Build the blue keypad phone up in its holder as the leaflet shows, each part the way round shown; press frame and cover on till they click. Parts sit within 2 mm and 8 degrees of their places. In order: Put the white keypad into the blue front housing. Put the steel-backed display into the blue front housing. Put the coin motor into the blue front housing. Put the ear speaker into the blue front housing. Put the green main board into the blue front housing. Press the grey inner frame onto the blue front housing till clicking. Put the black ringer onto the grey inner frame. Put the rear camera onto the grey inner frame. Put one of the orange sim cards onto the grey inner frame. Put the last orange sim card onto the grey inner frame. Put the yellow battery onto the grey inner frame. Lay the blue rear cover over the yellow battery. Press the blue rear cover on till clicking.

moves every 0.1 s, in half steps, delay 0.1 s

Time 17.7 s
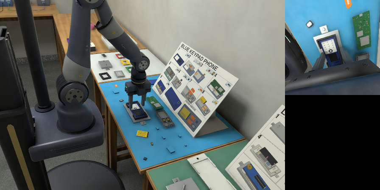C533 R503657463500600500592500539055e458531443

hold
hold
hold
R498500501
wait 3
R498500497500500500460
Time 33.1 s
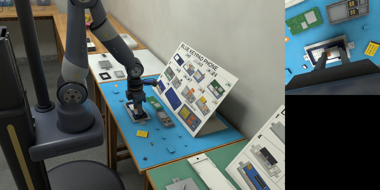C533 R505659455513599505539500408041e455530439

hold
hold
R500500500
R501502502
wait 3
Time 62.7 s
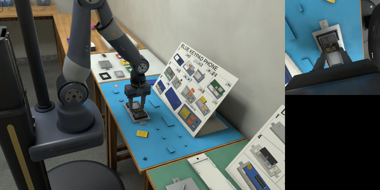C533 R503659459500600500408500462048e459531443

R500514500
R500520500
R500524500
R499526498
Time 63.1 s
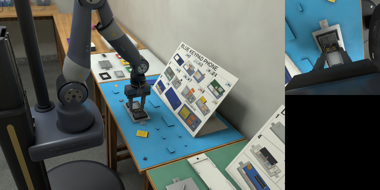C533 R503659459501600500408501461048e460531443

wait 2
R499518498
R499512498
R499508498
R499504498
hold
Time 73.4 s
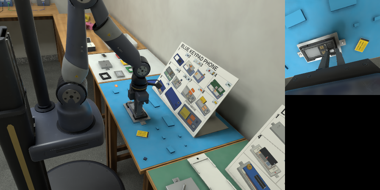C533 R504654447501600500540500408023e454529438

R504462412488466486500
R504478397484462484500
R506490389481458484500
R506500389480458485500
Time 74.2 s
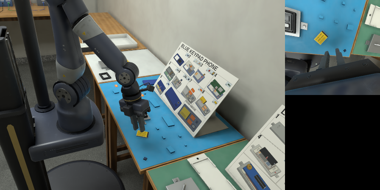C533 R506647406525596485578471444023e440528434

R510528430485480493500
R507522458491490497500
R504512485494496499500
hold
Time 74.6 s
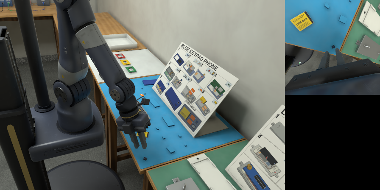C533 R508652392533592480584462461023e449529428

R499502498
hold
hold
hold
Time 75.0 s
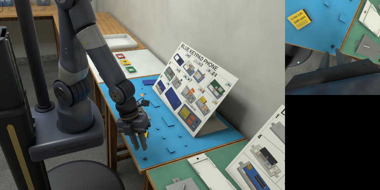C533 R508653391533592479584461462023e450529427

R502502499501500502500
R504504499503500505500
R508510497511500516500
R513516494518500529500
R518528490523500537500
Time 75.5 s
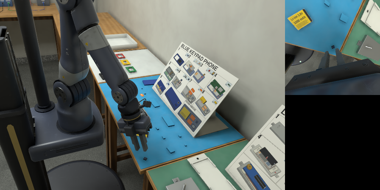C533 R509654391528595483586468461023e453529426

R518536490526500541500
R511536492518500529500
R505530497506500513500
R500520500
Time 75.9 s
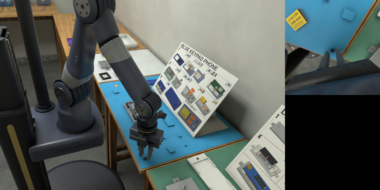C533 R513661389502600499591498458023e469535416

R500508500500500500488
R500502500
hold
hold
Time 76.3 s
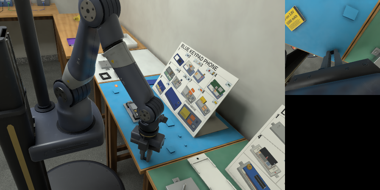C533 R513664389500600500591500458012e472537414

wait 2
R500496500
R500486503500502500500
R499462516500504500500
R498442533500510500500
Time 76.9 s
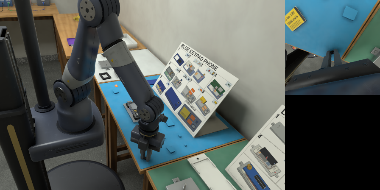C533 R513662389500600500590500457012e471536415

R497440566500522500500
R494450597501532502500
R492466615501538502500
R491480621502542499500
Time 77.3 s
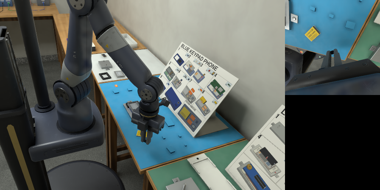C533 R512651402500600499583500444012e460531425

R491492621502544499500
R491500623503544500500
R492510622503542500500
R492520615503540500500
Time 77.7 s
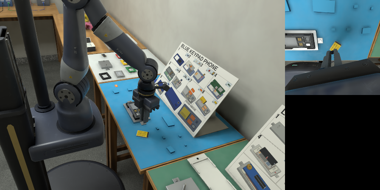C533 R510648429500600499560499420012e453529434

R494534597503532500500
R496540568503522500500
R497532534
R498518511
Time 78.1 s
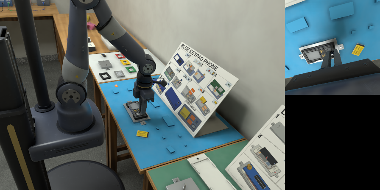C533 R509654449500600499540499408012e458530439

hold
R500502500
hold
hold
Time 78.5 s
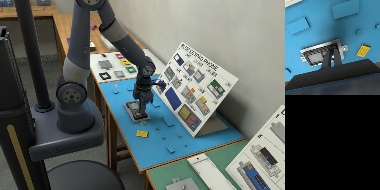C533 R509657451500600500539500408012e461531440

hold
R500502497
R500504497
R499504498
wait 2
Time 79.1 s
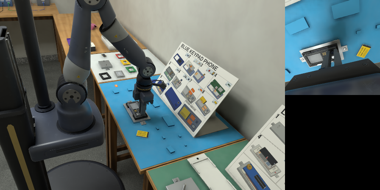C533 R509658450500600500539500408012e461531440

R500500500
hold
R500500500499502498500
hold
R499500498500500500500
hold
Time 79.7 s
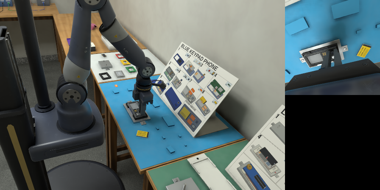C533 R509658451501600500538500408012e461531440

hold
R500500500500500500503
hold
hold
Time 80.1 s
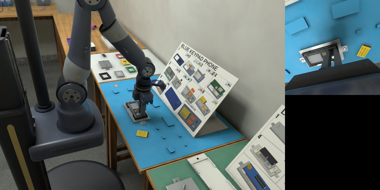C533 R509658450500600500539500408014e461531440

hold
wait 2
R500494500
R498486501
R492466510502506499500
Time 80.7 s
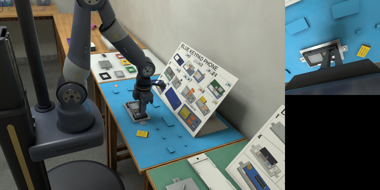C533 R509657451500600500539500408015e461531440

R483448524504516499500
R467446550510538498500
R452458575515558497500
R442472589519568499500
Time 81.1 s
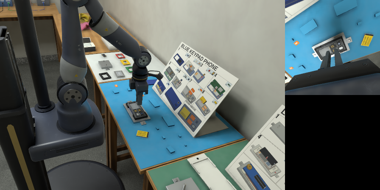C533 R504647459503600505518504402015e449529438

R440484593521572502493
R439494594524574503500
R440500596525574504500
R441506594526572509500
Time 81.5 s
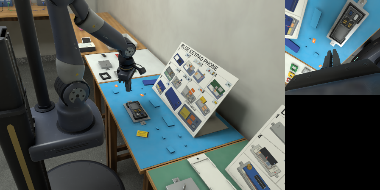C533 R491644479509598517465519408006e438528434

R441512594527572511500
R444518590526568513500
R448522587526560513500
R457526579522550511500
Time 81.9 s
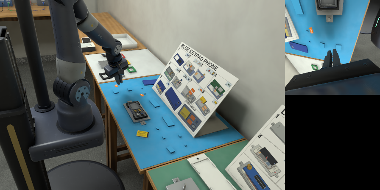C533 R479647499514594530423529444006e439528436

R467530564517536510500
R479526544512522506500
R494514519
R499506506503502500500
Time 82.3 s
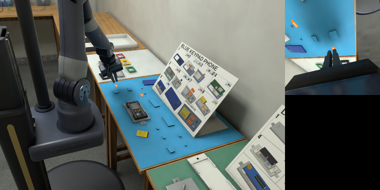C533 R473652511516592536411529466006e444529447

hold
hold
hold
hold
R502500499498500501500
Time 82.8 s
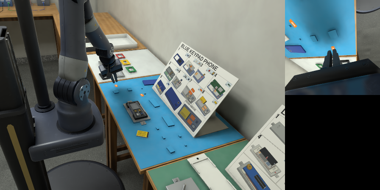C533 R473653512516592536410529467006e444529448

R501502502494500502500
R503510508481500508500
R507518514469500514500
R509528520458500520500
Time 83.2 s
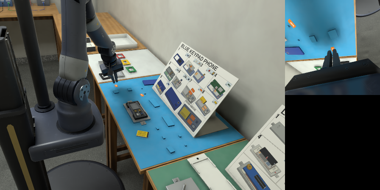C533 R473654513512595527409522464006e446530451

R508534521456500521500
R505536514469500514500
R503530505487500506500
R502520499
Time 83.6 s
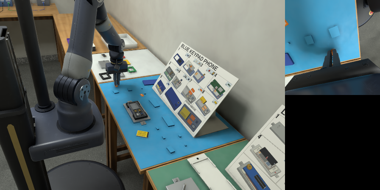C533 R475662517500600501408501461006e453536469

R500510497500500500500
R499506498
R499506498500498500500
R499506498500496500500
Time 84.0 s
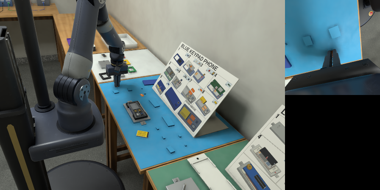C533 R475664517500600500408500461005e455537472

R496506498500490500500
R491506494500472500500
R484506491500456500500
R480506489500446500500
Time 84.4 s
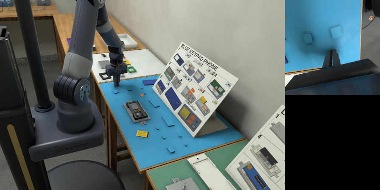C533 R474664517500600500415500448005e454537472

R479506490500442500500
R479506490500440500500
R479506490498440501500
R479506490498440501500
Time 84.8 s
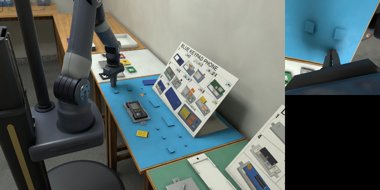C533 R470664516501600501445501417005e452536470

R480506492501442502500
R479506490501444502500
R479506490500444500500
R479506490500444500500
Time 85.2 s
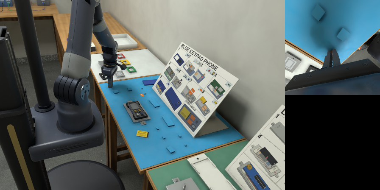C533 R466664514500600501485501401005e450536470

R479506490498446501500
R479506490498446501500
R479506490500446500500
R480506492501450502500
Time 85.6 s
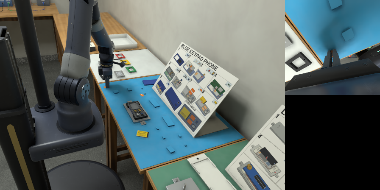C533 R462664513501600500526500404005e448535469

R483506493500456503500
R488506494498470501500
R492506496500484500500
hold
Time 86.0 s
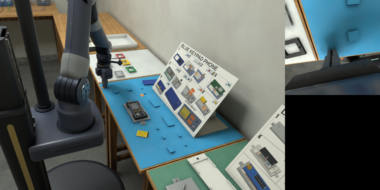C533 R459664512500600500552500414006e447535468

hold
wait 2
R497506495
R494506495500500500500
R491506494500498500500
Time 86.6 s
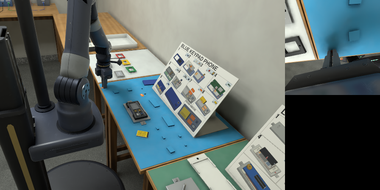C533 R458664512500600501553501415006e447535468

R488506494498496501500
R487506492
R488506494500498500500
R488506494500498500500
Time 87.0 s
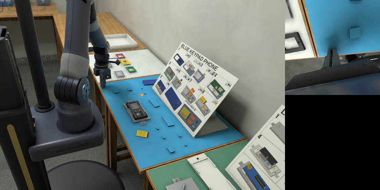C533 R456664511500600500555500417006e446534467

hold
R497506495
R498504497
R498500497
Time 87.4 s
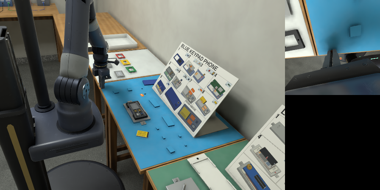C533 R455664511500600501556500417006e445534467

R498496497
R498494497500502500518
R491492494500512500500
R483492493501520502500
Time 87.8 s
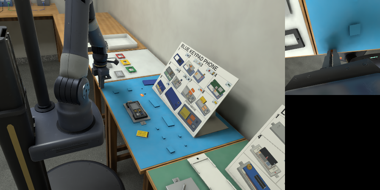C533 R454663510500600500554500416012e445534466

R480496492501522502500
R482502491500520500500
R488504494500514500500
R495506496500508500500
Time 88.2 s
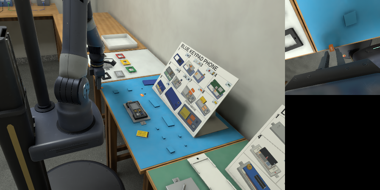C533 R450663509500600500541500409024e443533465

R499508498
R500506497
hold
R502502499
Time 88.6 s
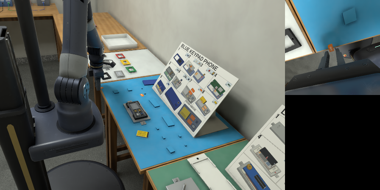C533 R450664509500600500539500408024e443534466

R500500500
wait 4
R500500497
hold
hold
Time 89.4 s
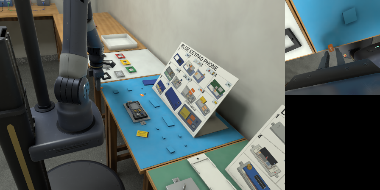C533 R450664509500600500539500408024e443534466

hold
hold
R500498497500500500490
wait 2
R502500499
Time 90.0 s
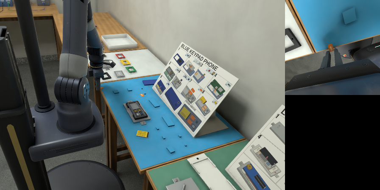C533 R450664508500600500539500408015e443534466

hold
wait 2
R500496497
R504488499
R523468501500504500500
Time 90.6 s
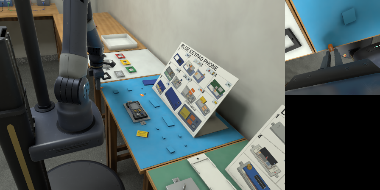C533 R450664508500600500539500408015e443533466

R549450500500510500500
R575444485500526500500
R590448464500544500500
R595458444500558500500
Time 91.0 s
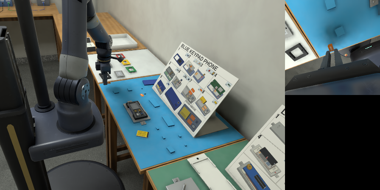C533 R462653506500600500525500403015e445531457

R596468428500570500500
R593480416499578498500
R585490412499582498500
R581498407499584498500
